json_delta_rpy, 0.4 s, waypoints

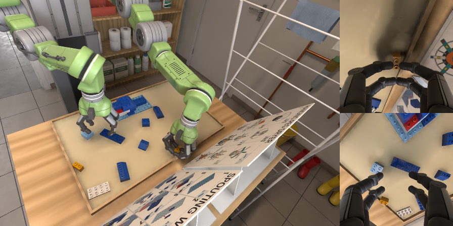R 501 -98 927, -1 0 -100, 60 80 0, 55, tips 18 -36 147, 18 35 147, -18 36 147, -18 -36 146. L 702 99 868, 6 -20 -98, 97 26 0, 10, tips 18 12 131, 18 -13 131, -18 -7 130, -18 7 130. Base. Camera 921 -207 1448, -48 51 -71, 61 78 15

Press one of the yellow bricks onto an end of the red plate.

{"right": {"position": {"x": 60.9, "y": -79.9, "z": -10.4}, "rotation": {"roll": -0.3, "pitch": -0.2, "yaw": 47.6}, "thumb": {"thumb_x": 0.9, "thumb_y": -0.7, "thumb_z": 0.7}, "index": {"index_x": 0.0, "index_y": 0.3, "index_z": 0.0}, "middle": {"middle_x": 0.0, "middle_y": 0.1, "middle_z": -0.1}, "ring": {"ring_x": 0.0, "ring_y": -0.1, "ring_z": -0.1}}, "left": {"position": {"x": -0.5, "y": 0.8, "z": 0.2}, "grip": 0.00, "thumb": {"thumb_x": 0.0, "thumb_y": -5.6, "thumb_z": -3.2}, "index": {"index_x": 0.0, "index_y": 8.2, "index_z": -4.3}, "middle": {"middle_x": 0.0, "middle_y": 5.0, "middle_z": -3.1}, "ring": {"ring_x": 0.0, "ring_y": -5.0, "ring_z": -3.1}}, "base": {"forward": 0.0, "left": 0.1, "turn_left": 0.0}}
